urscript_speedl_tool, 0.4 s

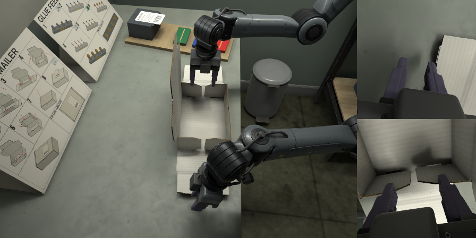R 82 708 738, -2 100 0, -100 -2 3, 63. L 47 742 317, -26 97 -1, 6 2 100, 28. Base. Camera 791, 0 78 63, 100 0 0

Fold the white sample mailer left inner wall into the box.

speedl(in_tool([0.000, 0.000, 0.000, 0.00, 0.00, 0.00]), a=5) # right
rq_move(82) # right
speedl(in_tool([-0.018, 0.006, 0.068, 0.00, 0.00, 0.00]), a=5) # left
rq_move(178) # left
set_base([0.000, 0.000, 0.000])
